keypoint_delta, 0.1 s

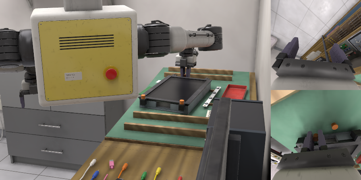R 245 526 1836, -1 100 -1, 90 0 -43, 16. L -446 556 1538, 0 100 0, 98 0 21, 94. Base. Camera 586, -1 31 95, 100 2 0

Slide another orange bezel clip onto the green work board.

R507517499507500498493500504 L499500500 B500500500
